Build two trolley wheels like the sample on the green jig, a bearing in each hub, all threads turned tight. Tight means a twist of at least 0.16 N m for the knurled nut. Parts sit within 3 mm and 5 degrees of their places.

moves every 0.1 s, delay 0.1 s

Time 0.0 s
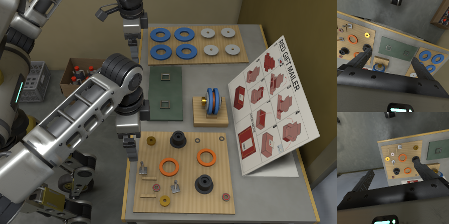C554 R481652337500600500493500600110e434608283 L476656421500600500493500600110e424613471

hold
B500500502
B500500509
B500500518
B500500528
R500500501 L500500501 B500500536
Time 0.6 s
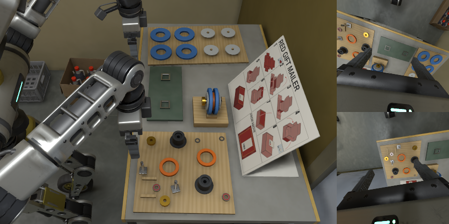C554 R482652339500600500490500599110e437608284 L474656424500600500490500599110e422613472

B500500544
R500500501 L499500501 B500500552
B500500559
R500500501 B500500565
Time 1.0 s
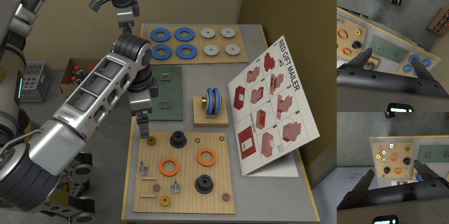C554 R485652354500600500477500597110e448608294 L467656437500600500477500597110e408613478

B500500570
B500500575
L500500501 B500500578
B500500581
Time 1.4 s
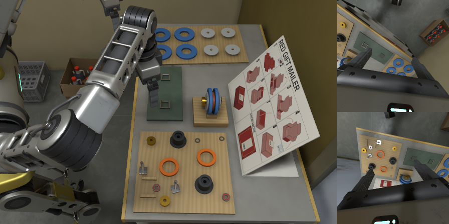C554 R486652378500600500458500591110e462608312 L451656456500600500458500591110e385613484

B500500582
B500500583
B500500582
B500500581
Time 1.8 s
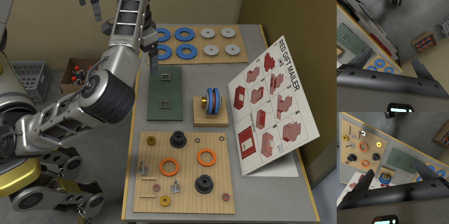C554 R481652407500600500437500578110e474608336 L428656473500600500437500578110e358613484

B500500578
B500500574
B500500570
B500500565
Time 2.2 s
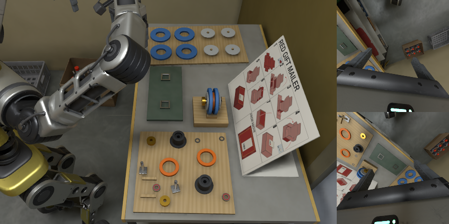C554 R470652432500600500421500561110e480608361 L403656484500600500421500561110e332613478

B500500558
B500500551
L501500499 B500500543
B500500535
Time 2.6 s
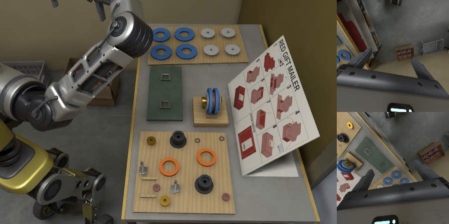C554 R458652449500600500411500546110e480608381 L382656488500600500411500546110e314613470

B500500527
R501500499 B500500518
L501500500 B500500509
B505500502
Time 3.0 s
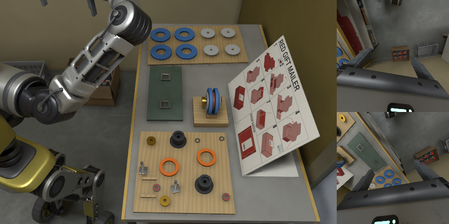C554 R451652456500600500407500538110e479608390 L373656489500600500407500538110e306613464

L501500500 B516500499
B531500499
B545500500
B554500501
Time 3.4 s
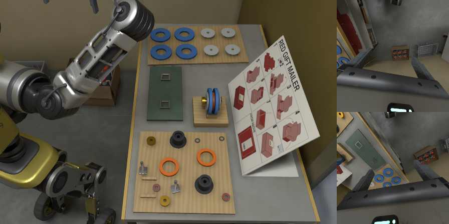C554 R453651461500600500407500538110e481608396 L375656494500600500407500538110e308613470

B559500501
B560500501
B556500500
B549500500
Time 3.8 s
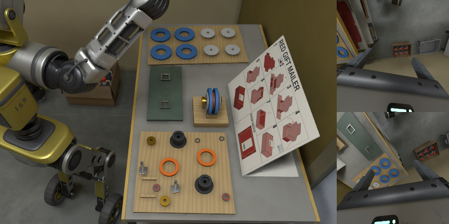C554 R462652485500600500407500537110e490608419 L384656517500600500407500537110e317613493

B538500500
B524500501
B510500500
B501500495
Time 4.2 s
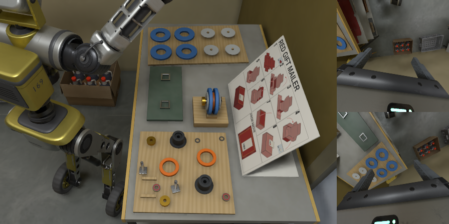C554 R469652501500600500407500537110e497608435 L391656534500600500407500537110e323613509

B498500487
B499500478
R502500500 B500500468
L501500500 B501500459
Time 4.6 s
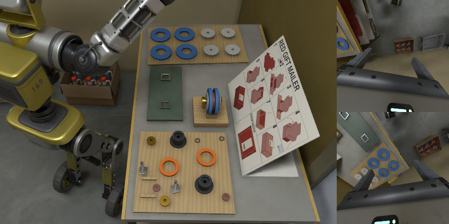C554 R472652498500600500409500541110e497608431 L394656533500600500409500541110e327613511

R501500499 B501500451
L501500500 B500500444
B500500438
R500500499 B500500432
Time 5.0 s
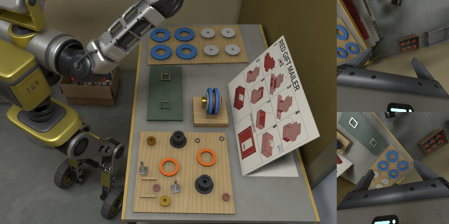C554 R483652485500600500415500553110e499608416 L411656531500600500415500553110e341613519

B500500427
L501500499 B500500422
B500500420
B500500418
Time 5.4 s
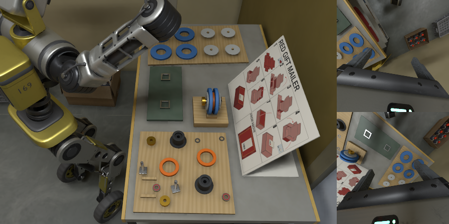C554 R495652463500600500429500570110e496609392 L435656523500600500429500570110e364613527

B500500418
B500500418
B500500420
B500500423
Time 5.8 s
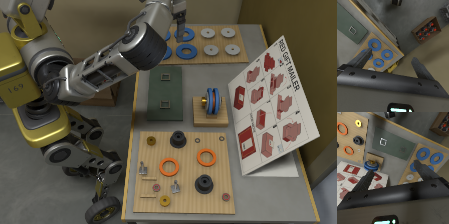C554 R503652435500600500448500585110e486609366 L460656508500600500448500585110e392613529

B500500427
B500500432
B500500437
L500500501 B500500444
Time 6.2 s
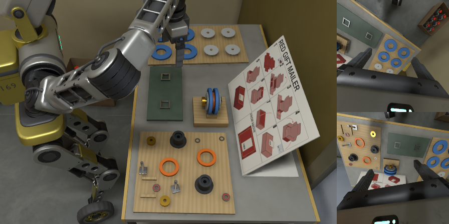C554 R504652410500600500468500595110e473609346 L478656490500600500468500595110e416613526

B500500451
B500500460
R500500501 B500500468
L499500501 B500500477
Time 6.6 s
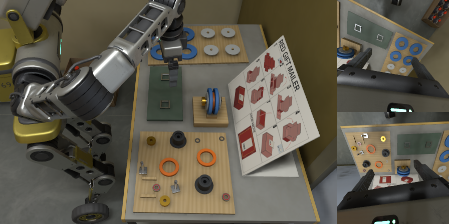C554 R502652392500600500483500598110e461609334 L489656476500600500483500598110e432613520

B500500486
R500500501
L500500501
hold
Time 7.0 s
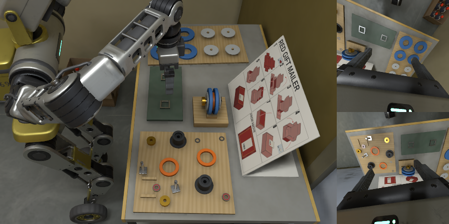C554 R501652387500600500487500599110e457608331 L491656471500600500487500599110e437613518

hold
hold
R498504496500502500460 L497503504500496500500
R495510490500504500460 L493507509500492500500
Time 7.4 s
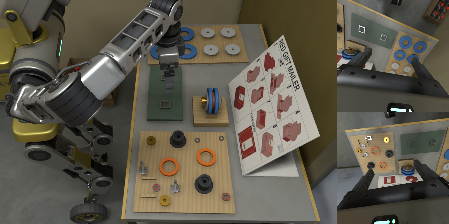C554 R501652387500600500487500599110e457608331 L491656472500600500487500599110e437613518

R490520480500507500460 L489512514500487500500
R485528473500511500460 L486515516500483500500
R482534467500513500500 L485516518500482500500
R481536464500514500500e479520464 L485515519500482500500
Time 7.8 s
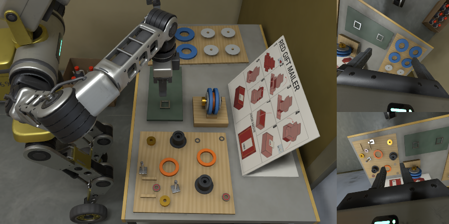C554 R497660380500600500498500600030e454612322 L487661477500600500469500595110e432615524

R480537463500515500500e477522465 L485516520500482500500
R480537464500515500500 L485516519500481500500
R481538466500514500500e479537467 L485516519500481500500
R483540468500514501500e480541471 L485516519500482501500
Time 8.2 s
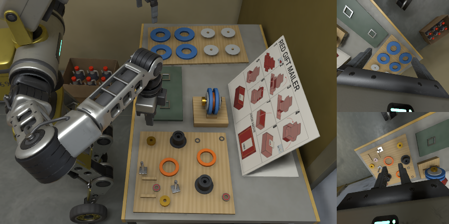C554 R489676364501600500519500598030e445623306 L480668485501600500444500583110e425619532

R486541473500514501500e482539478 L485516519500482501500
R489542479500513500500e484534484 L485516519500482500500
R492542486499512500500e489527489 L485516520501482500500
R495540491499511500500e494519494 L484516520501482500500
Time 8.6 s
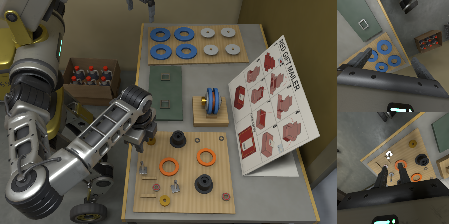C554 R482693352500600501539499592030e437639296 L474675494500600500424500565110e417624538

R498531496500508500500 L485516519500482500500
R499520499500505500500 L485516519500481500500
R500509500 L485517519500481501500
L485517519500482500500
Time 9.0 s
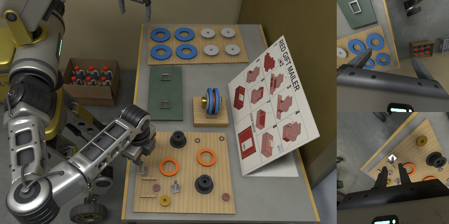C554 R481707350500600500550500586030e435645295 L467681502500600500409500542110e408632543

L486518518500482500500
L486519517500482500500
L488521516500482500500
L489522514500482500500
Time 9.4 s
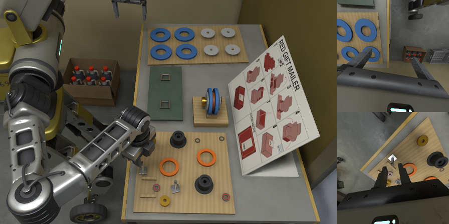C554 R481708350500600500550500586030e435645295 L461689510500600500401500515110e399641547

L492519510500485501500
L496514505501490501500
L499508502501495500500
hold
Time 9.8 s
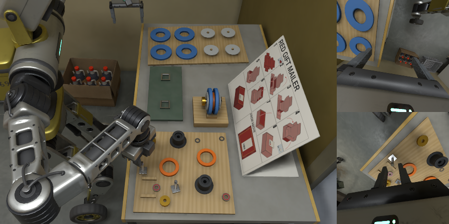C554 R481707350500600500550500586030e435645295 L457697514500600500400500493110e394648548

hold
hold
R500504499
R499508499
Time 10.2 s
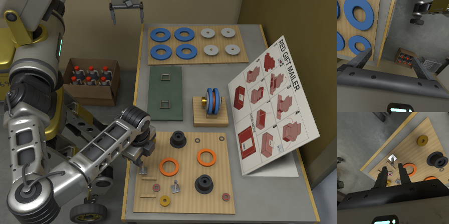C554 R481708350500600500550500586030e435645295 L457698514500600500400500492110e394648548

R499515499
R500520500e502507500
R500521500
R500519500
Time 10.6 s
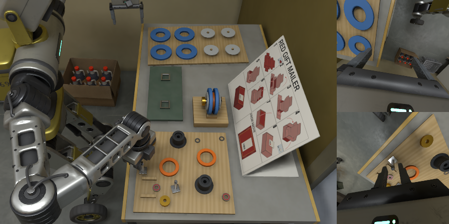C554 R481715350500600500550500586030e436647295 L457698514500600500400500492110e394648548

R500514500
R500509500
R500504500
hold
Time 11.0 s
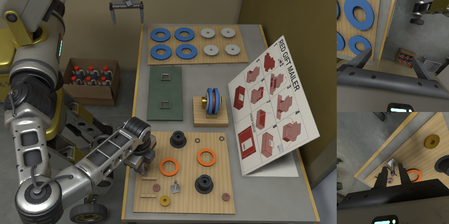C554 R481720350500600500550500586030e437648295 L457698514500600500400500492110e394648548

hold
R500500500500501500477
hold
R500500500500500500500
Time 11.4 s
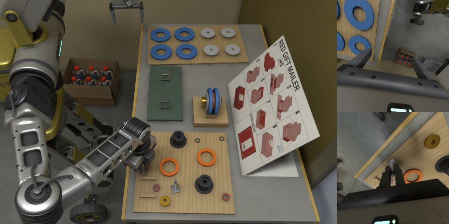C554 R481720350500600500551500586009e437648295 L457698514500600500400500492110e394648548

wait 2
R500500500500500500497
hold
R500500500500500500497
R500500500500500500497
R500499500500500500497
R500493500500500500497
R501487502500500500497
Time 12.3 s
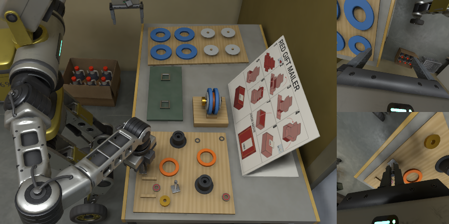C554 R481720350500600500551500586010e437648295 L457698514500600500400500492110e394648548

R506482514500500500497
R512481529500500500497
R517485542500499500497 L500500500
R519491548500499500497
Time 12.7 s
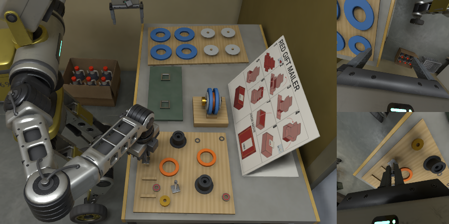C554 R484712358500600500551500586010e442645298 L457698514500600500400500492110e394648548

R520496551500500500497e546484539
R520499552500500500497e542485542
R520500552501500500497
R520500551501499500497
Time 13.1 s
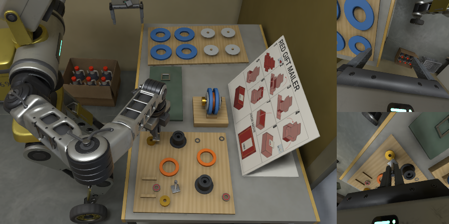C554 R493711380500600499550501586010e462638314 L457698514500600500400500492110e394648548

R520500550500499499497
R519500549500500499497
R517500544501500500497
R515499537501500500497
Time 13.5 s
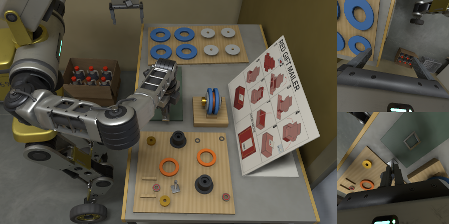C554 R501711401500600500550501587010e474637334 L457698514500600500400500492110e394648548

R512500529500499499497e509500529
R509500523500499499497e506499523
R506500516500500500497e504500517
R505500511501500500497
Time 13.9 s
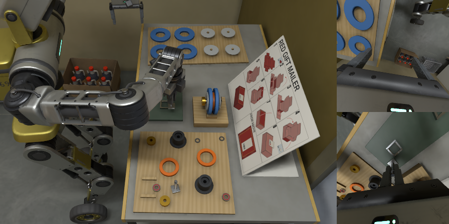C554 R505711413500600500549500587010e479638348 L457698514500600500400500492110e394648548

R503499507501500500497
R502499504
R501500501500500499497
R500500500500500499497
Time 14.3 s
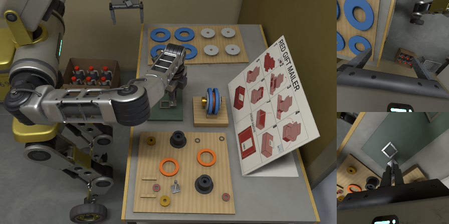C554 R506711416500600500549500587010e480638351 L457698514500600500400500492110e394648548

R500499500500500500497
R500499500500500500497
R499500500500500500497
R497501501500500500497
